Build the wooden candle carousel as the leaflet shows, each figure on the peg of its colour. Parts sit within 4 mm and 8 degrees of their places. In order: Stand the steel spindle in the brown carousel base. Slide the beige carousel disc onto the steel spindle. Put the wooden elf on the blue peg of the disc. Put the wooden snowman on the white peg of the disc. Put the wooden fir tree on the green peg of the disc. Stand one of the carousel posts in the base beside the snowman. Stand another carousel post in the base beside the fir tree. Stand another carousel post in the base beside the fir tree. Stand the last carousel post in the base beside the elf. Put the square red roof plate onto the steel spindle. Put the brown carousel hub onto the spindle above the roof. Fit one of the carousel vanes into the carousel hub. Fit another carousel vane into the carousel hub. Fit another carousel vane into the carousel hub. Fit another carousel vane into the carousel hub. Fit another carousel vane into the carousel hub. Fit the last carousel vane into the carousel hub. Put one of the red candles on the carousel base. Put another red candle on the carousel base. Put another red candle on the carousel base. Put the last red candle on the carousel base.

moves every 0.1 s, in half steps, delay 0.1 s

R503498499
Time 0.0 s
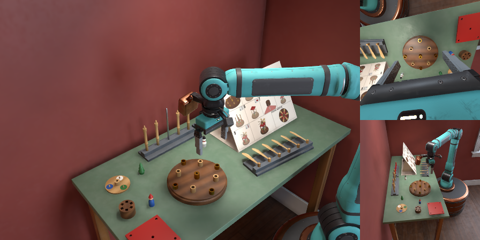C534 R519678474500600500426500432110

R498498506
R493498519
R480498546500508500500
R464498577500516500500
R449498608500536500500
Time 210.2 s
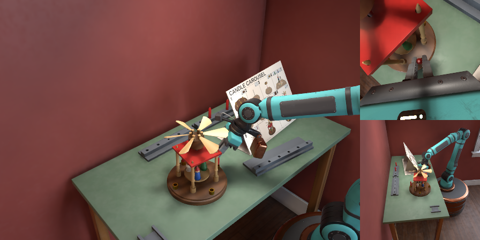C534 R526716507448585500501500600013

hold
R501498498
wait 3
R498502499
R498506499
R497512498
R499514497
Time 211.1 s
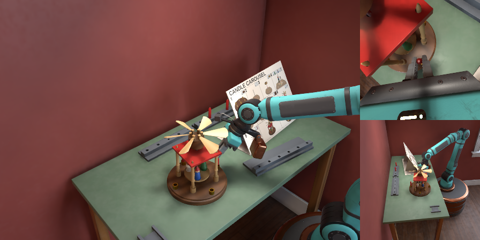C534 R526717507448585500501500600013

R501520498
R501522498
R501524498
R501518498
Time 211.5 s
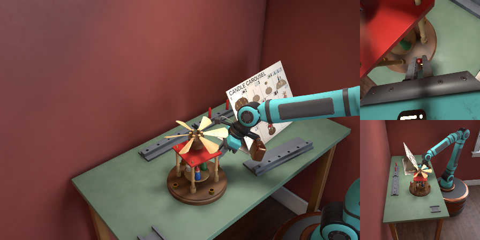C534 R526720507448585500501500600013

R501510498
hold
hold
R501500498500500500513
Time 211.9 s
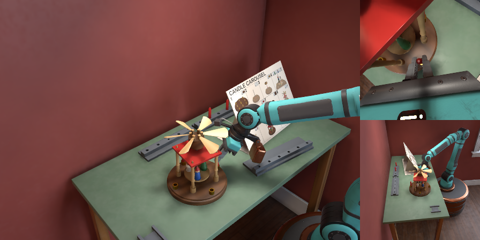C534 R526722507448585500501500600013

hold
hold
hold
R503496499
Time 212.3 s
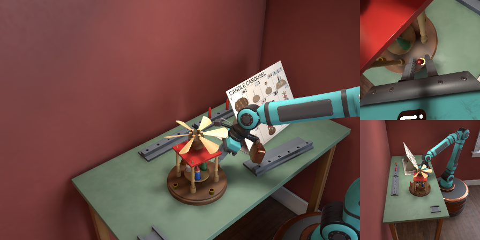C534 R526722507448585500501500600026

R510486499
R519470500
R533442500
R545416500506494499500
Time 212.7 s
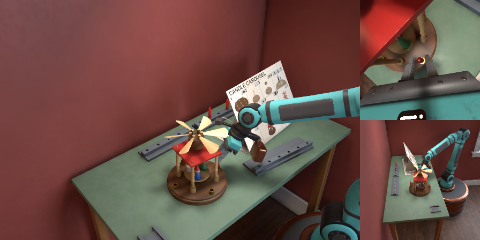C534 R527720507448585500501500600026

R545396512518478495500
R538386527534458488500
R519394548551434480500
R505406563564416475500
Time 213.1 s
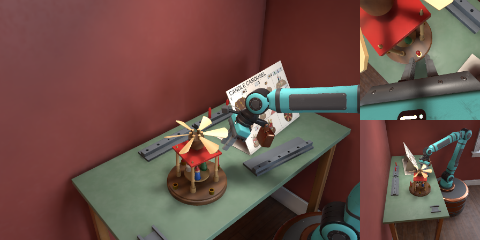C534 R534705509450587503488490599026

R492424571571402467500
R486438577573394464500
R482450579569390459500
R481460581567388455500
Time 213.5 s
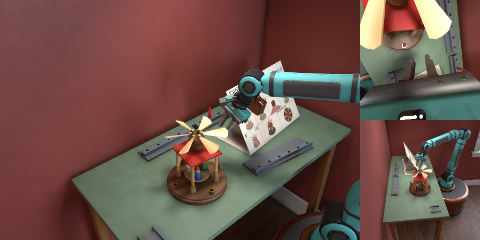C534 R533693520462591513438464570026

R481470585562388452500
R480478587557390449503
R480488590552390445500
R480496590550390442500
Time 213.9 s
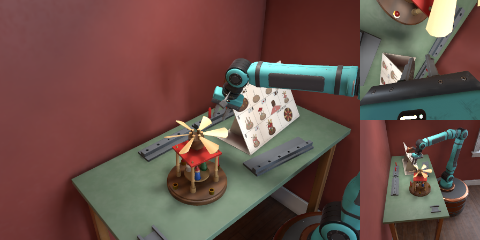C534 R529688534475594524404472508029

R480506590545388438500
R481512588542388434500
R481518588537390431500
R482524586532392428500
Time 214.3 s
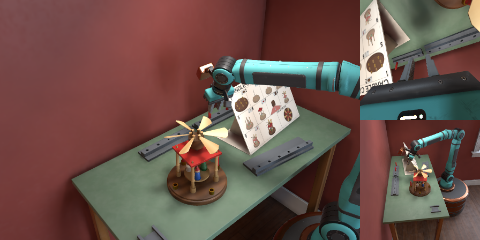C534 R526689548488592536415510448029

R482528583527392425500
R483534582523394420503
R485538578520394418500
R485540578518398414500
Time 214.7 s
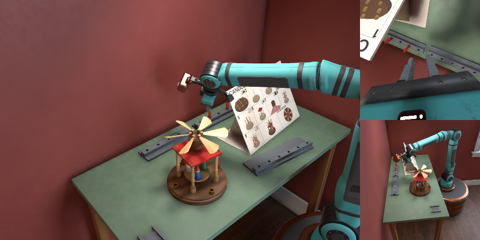C534 R523694561502588547469545416032

R486542577513400411500
R489544576508402407500
R493548577503404404500
R501550579501408403500
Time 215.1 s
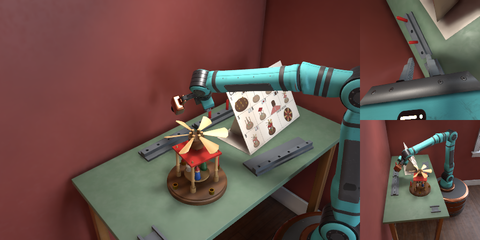C534 R521701573514581558540548422032

R511558583497416405500
R520566587494426413500
R525568583494444432500
R527564572496464455500
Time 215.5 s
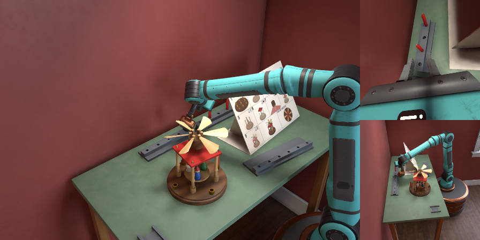C534 R522711587525571565586514452032

R523550553498482477500
R518534535
R511518519
hold
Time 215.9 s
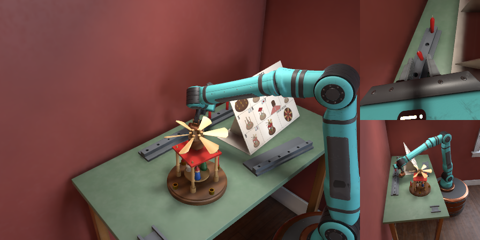C534 R525719595527568568593500462032

R503500502500500500500
hold
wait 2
R503504507
R506510513
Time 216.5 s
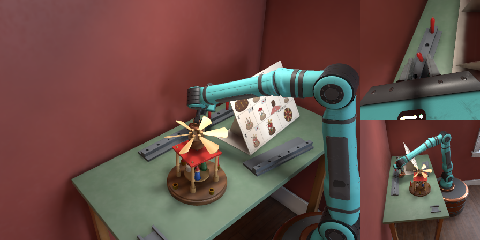C534 R525720596528568568593500462032

R509520523
R511524526
R511522524
R510516518
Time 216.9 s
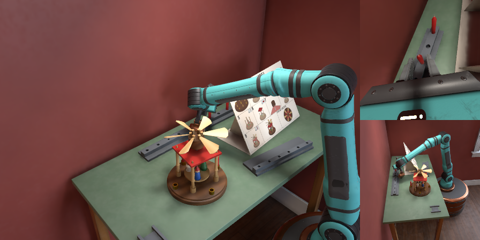C534 R526723599528568568593500462032

hold
hold
hold
R503498499500500500478
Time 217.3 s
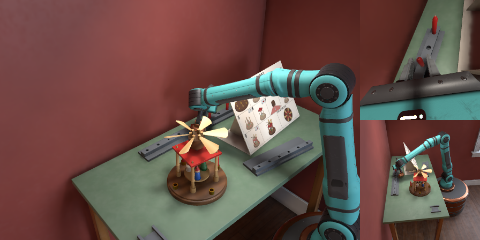C534 R527725601528568568593500462032

hold
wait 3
R500498500500500500497
R500498500500500500497
R500498500500500500506
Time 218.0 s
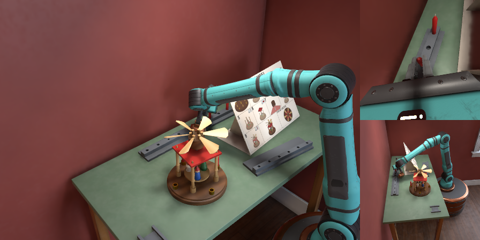C534 R527725601528568568593500462013

hold
R503498499
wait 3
R503484499
R503468499
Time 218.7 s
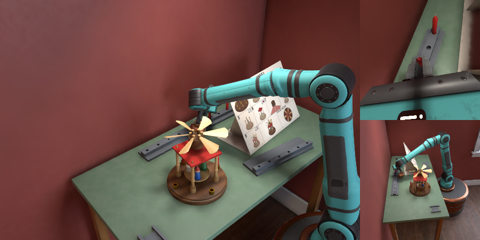C534 R527725601527568568593500462013

R501442498
R502422497
R503398488
R505376477
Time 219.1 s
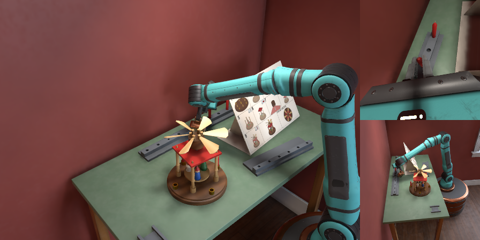C534 R527718601528568567593500462013

R509362453
R512356429
R515356410
R519360398
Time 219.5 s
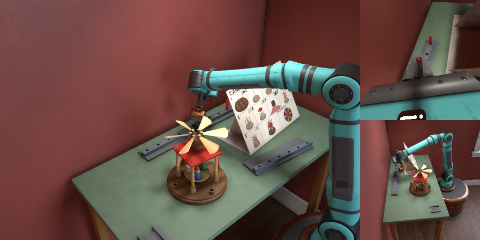C534 R528698595527569567593500462013

R520366392
R523374384
R528384375500498500500
R534396367498494499500
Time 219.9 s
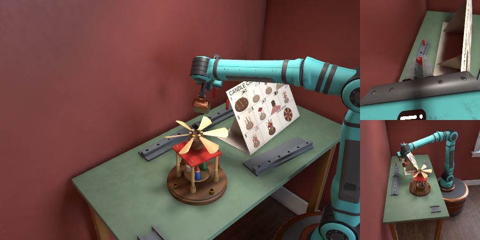C534 R530677579527568568593500463013

R537412357493474500500
R537428350484454502500
R541448345482430502500
R541464341483416504500
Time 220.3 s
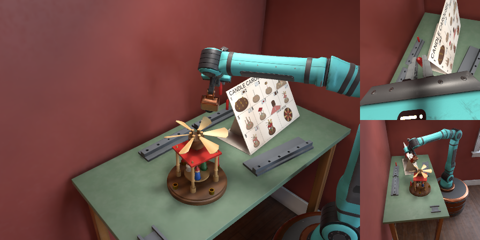C534 R535662557521570568596499472013

R542482336492408505500
R536494333498406506500
R529510330507408507500
R517524330512414508500
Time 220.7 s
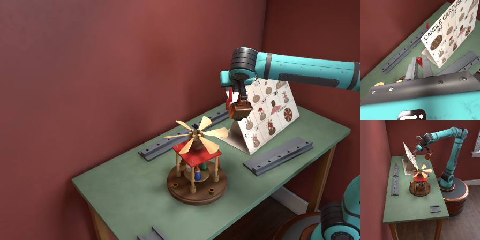C534 R541658532488574566598500518013

R504542336513434506500
R491560344509456504500
R474580357
R457600367
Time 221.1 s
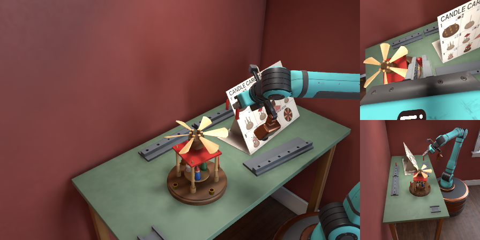C534 R543663507461569561584500554013

R445614383500494500500
R436626397
R429634414
R425640428
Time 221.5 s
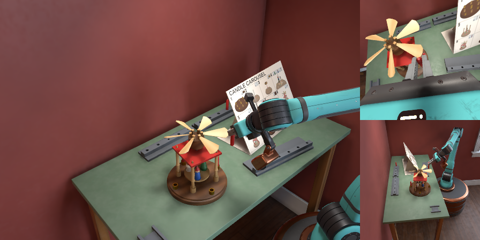C534 R536679488458568560582500558013

R425638442
R431630453
R443612463
R458594473
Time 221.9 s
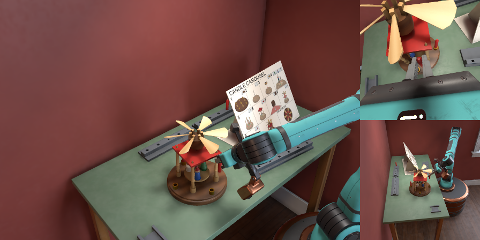C534 R524700478458568560582500558013

R476568485
R488546492
R499524497
R501510498
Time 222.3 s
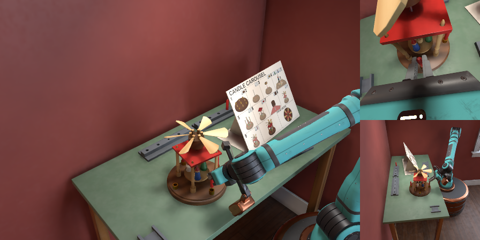C534 R518713474458568560581500558013

hold
hold
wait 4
R503502499
R503510499
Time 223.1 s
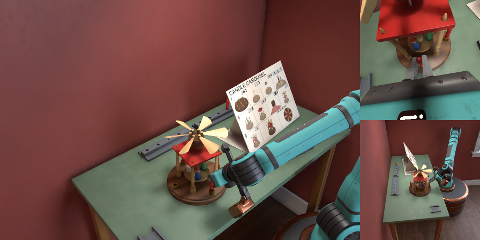C534 R518715474458568559581500558013

R502518501
R502524501
R502526501
R503522499
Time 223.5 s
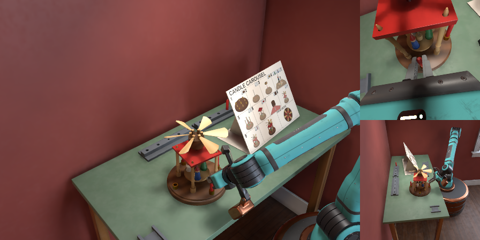C534 R518717474458568559581500558013

R503514499
hold
hold
hold
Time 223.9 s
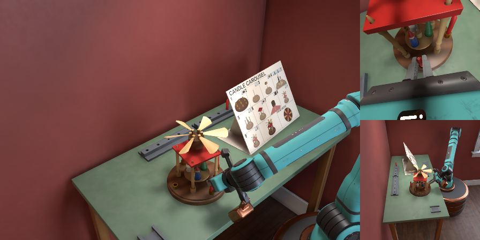C534 R518721474458568559581500558013

R503498499500500500513
hold
hold
hold
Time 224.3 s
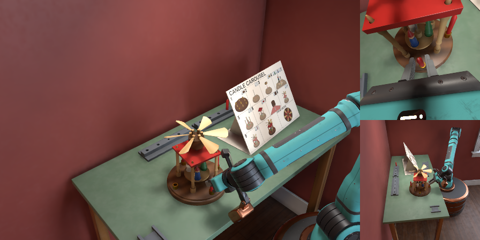C534 R518721474458568559581500558026

R504496498
R508488491
R514476483
R523458472
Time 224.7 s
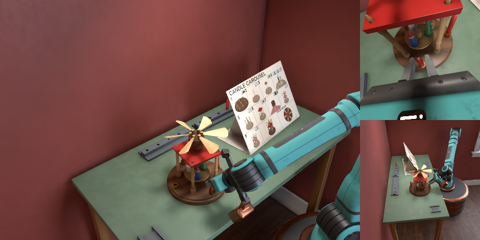C534 R518720474458568559581500558026

R531440470
R541416488
R547396512
R553374539
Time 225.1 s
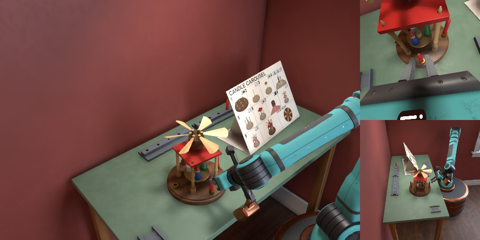C534 R522713470458568559581500558026

R557362559
R556360579
R551366597
R543382618
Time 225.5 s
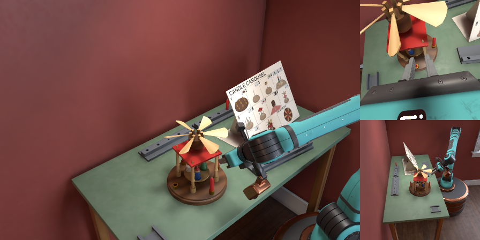C534 R531693478457569559581500559026

R536398633500502500500
R529418643497506501500
R521434647494510501500
R518448650489520502500
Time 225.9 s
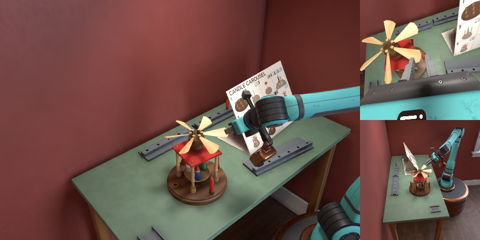C534 R537676497458569559581500558026

R512456651482530502503
R511466657475544503500
R507474662467556503500
R505482670464566501500
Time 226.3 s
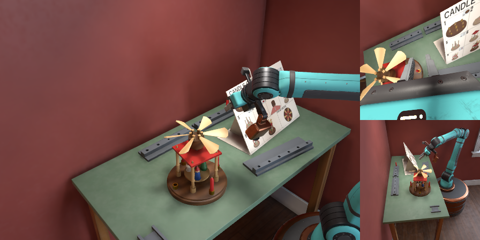C534 R539668521465574557588506547029

R504490671464574501500
R501498672468578498500
R501508672473580497500
R502522670478582493503
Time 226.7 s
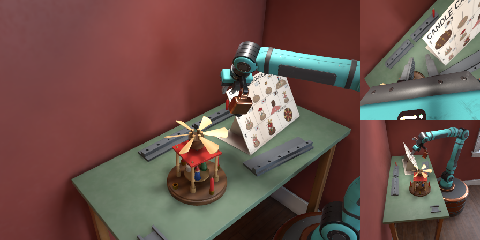C534 R540666547484585550599512510029

R504538667482582491500
R507560659488584490500
R510582650493584488500
R515602638499584487500
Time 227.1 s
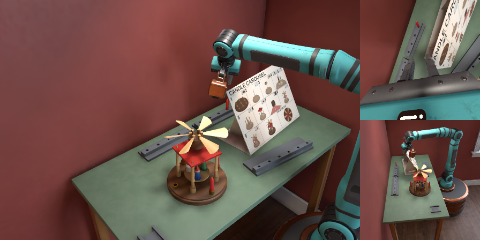C534 R540670573508591542594507467029

R517614628503582485500
R517622621506578483500
R517628613509570482500
R515628605510558485500
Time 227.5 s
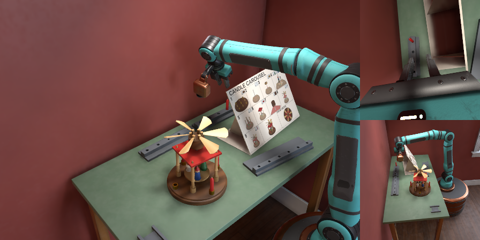C534 R542687594531589532570501429032

R515624595508540488500
R514610581505524492500
R515594565503512495500
R517570544
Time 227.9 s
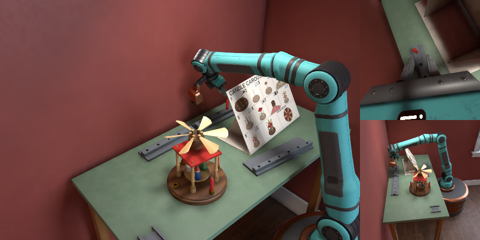C534 R544707610545585525549500413032

R516550527
R513528513
hold
hold
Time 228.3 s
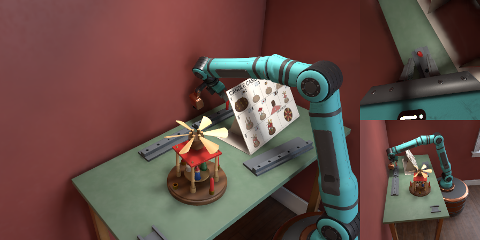C534 R547717616547585525547500412032

hold
hold
R506508502
R513520506
R521534509
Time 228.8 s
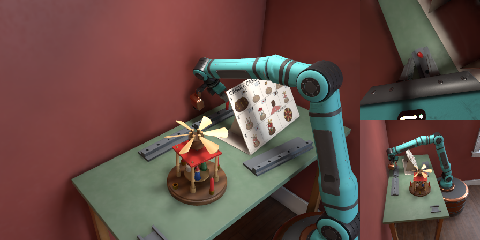C534 R547718617547585525547500412032

R526540512
R524536511
R519528507
hold
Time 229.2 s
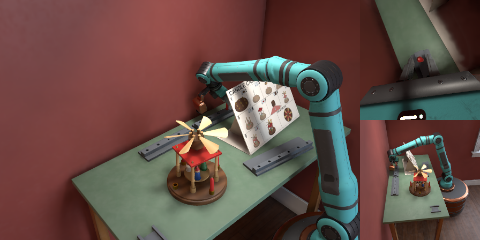C534 R551724618547585525547500412032

hold
R503500499
R501498498500500500478
hold
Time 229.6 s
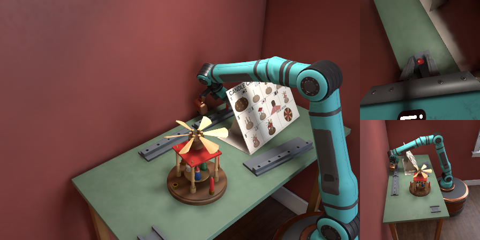C534 R551726619547585525547500412030

R501498498
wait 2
R501498498502500501497
R501498498502500501497
R501498498500500500506
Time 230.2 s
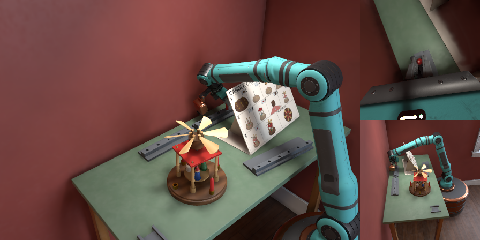C534 R551726619547585525547500412013

hold
hold
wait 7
R501484498
R499470497
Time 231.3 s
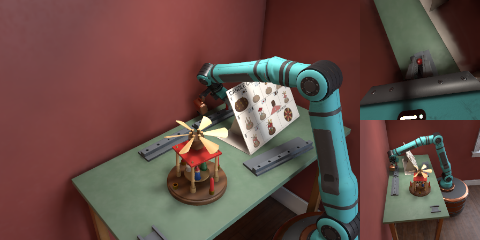C534 R551726619547585525547500412013

R499450494
R492442487
R475446465
R454456435
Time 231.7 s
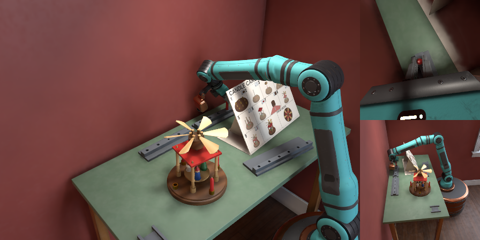C534 R551720618547585525547500412013

R431468401
R414474375500504500500
R402480360499508502500
R398482356499512502500
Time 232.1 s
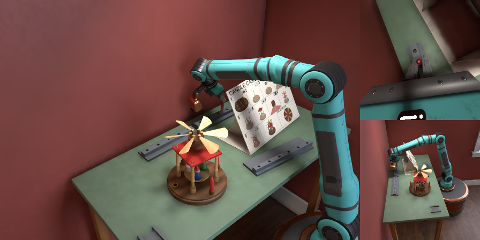C534 R542714606547585525547500412013

R398484353499518502500
R399484351499522502500
R399486351499524502500
R399486351497524501500
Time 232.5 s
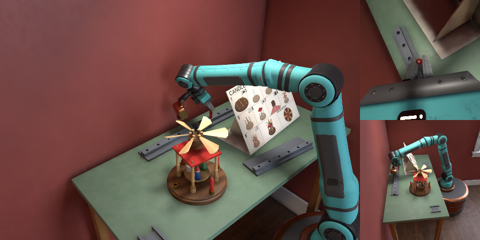C534 R526712583548585522540501408013

R399486351497524501500
R399486351497526501500
R400486349498526499500
R402488349498526499500
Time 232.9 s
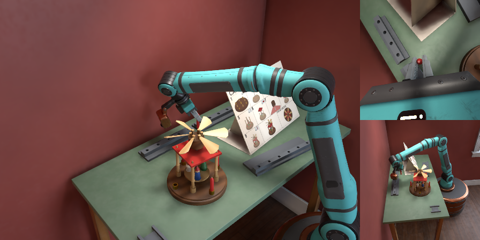C534 R510710560550585515528500404013

R404488347498526499500
R406488347498526499500
R410490344499526497500
R417492341499526497500
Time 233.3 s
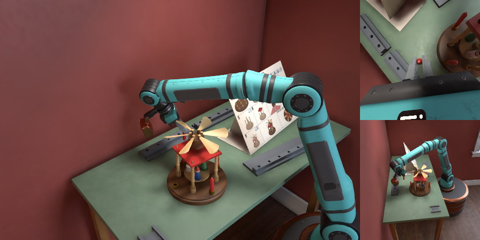C534 R494708537552585508514500401013

R423494339499524497500
R435498339499522497500
R458502347499516497500
R482510358499512497500
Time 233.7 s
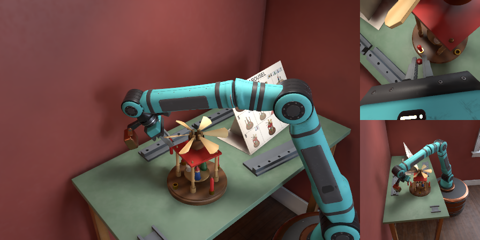C534 R481708512554584501502500400013

R514516371498508499500
R539522385
R546526406
R542528427
